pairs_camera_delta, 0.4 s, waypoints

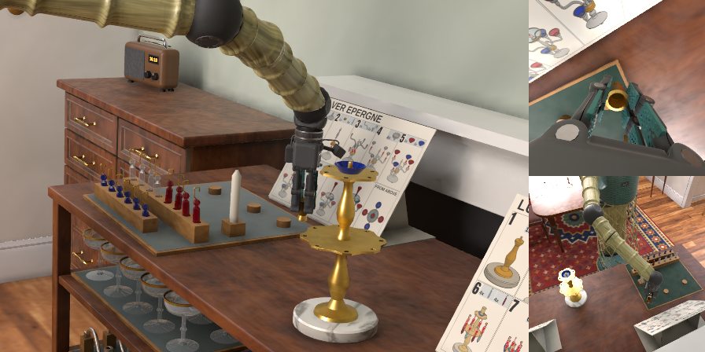R 89 61 2018, -7 96 26, -19 24 -95, 26. Base. Camera 657, 7 -96 -26

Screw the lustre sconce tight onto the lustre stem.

position x=+13 y=-45 z=-92 rotation rx=+1.9 ry=-23.9 rz=-5.8 grip=-26 | base forward=+0 left=+0 turn_left=+0.0
